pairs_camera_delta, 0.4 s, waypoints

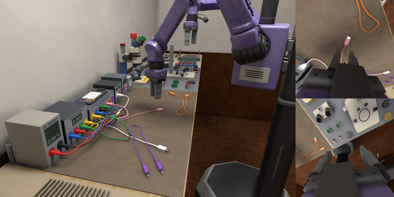R 258 -337 1259, 0 93 37, 54 -31 78, 94. L 36 -16 939, 1 93 37, 44 33 -84, 29. Base. Camera 412, 0 -93 -37

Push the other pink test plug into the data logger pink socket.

R: position x=+0 y=+0 z=+0 | L: position x=+16 y=+8 z=+6 rotation rx=+0.0 ry=+11.6 rz=+4.1 | base forward=+0 left=+0 turn_left=+0.0
